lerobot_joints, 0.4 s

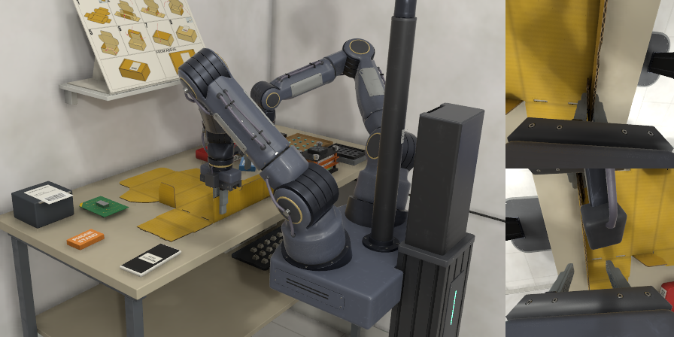R joints 23 46 62 110 -65 72 -22, 427 -96 965, 10 0 -99, 99 0 10, 60. L joints -5 44 22 106 -46 50 -32, 427 64 894, 0 0 -100, -100 0 0, 8. Torso joints 530. Base. Camera -617 1252 1604, 58 -74 -35, -78 -62 2
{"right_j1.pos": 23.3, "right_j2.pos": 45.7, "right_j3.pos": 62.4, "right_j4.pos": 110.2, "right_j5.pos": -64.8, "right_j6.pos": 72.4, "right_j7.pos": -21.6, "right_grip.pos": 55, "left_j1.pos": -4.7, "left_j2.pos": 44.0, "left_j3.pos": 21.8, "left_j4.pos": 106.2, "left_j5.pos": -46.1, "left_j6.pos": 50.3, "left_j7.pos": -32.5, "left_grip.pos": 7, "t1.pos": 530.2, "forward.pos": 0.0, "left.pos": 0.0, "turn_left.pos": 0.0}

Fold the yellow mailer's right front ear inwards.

{"right_j1.pos": 32.3, "right_j2.pos": 37.3, "right_j3.pos": 65.9, "right_j4.pos": 131.0, "right_j5.pos": -70.3, "right_j6.pos": 61.5, "right_j7.pos": -10.3, "right_grip.pos": 55, "left_j1.pos": -4.7, "left_j2.pos": 44.1, "left_j3.pos": 21.8, "left_j4.pos": 106.0, "left_j5.pos": -46.1, "left_j6.pos": 50.5, "left_j7.pos": -32.6, "left_grip.pos": 0, "t1.pos": 529.6, "forward.pos": 0.0, "left.pos": -0.1, "turn_left.pos": 0.0}
